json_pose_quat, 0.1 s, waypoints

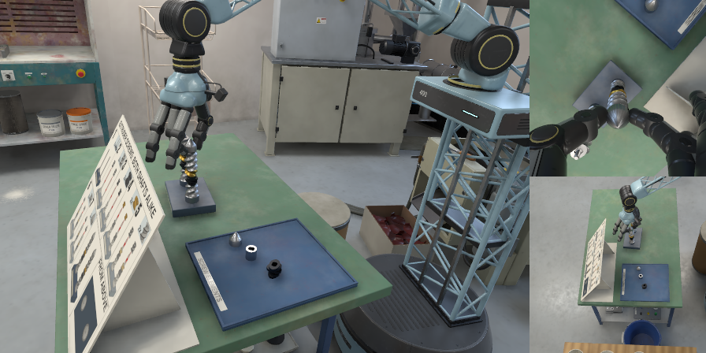R 903 89 182, -1 0 -100, 71 71 0, 23, tips 0 -25 175, 30 98 175, 0 22 177, -30 98 175. Camera 948 927 532, -24 -86 -46, -97 24 6
{"arm": {"position": [0.903, 0.089, 0.182], "rotation": [0.005, -0.382, -0.924, 0.000], "gripper": 0.023, "thumb": [0.000, -0.025, 0.175], "index": [0.030, 0.098, 0.175], "middle": [0.000, 0.022, 0.177], "ring": [-0.030, 0.098, 0.175]}}

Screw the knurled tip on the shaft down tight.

{"arm": {"position": [0.903, 0.090, 0.183], "rotation": [0.005, -0.566, -0.825, -0.001], "gripper": 0.009, "thumb": [0.000, -0.014, 0.171], "middle": [0.000, 0.006, 0.171]}}
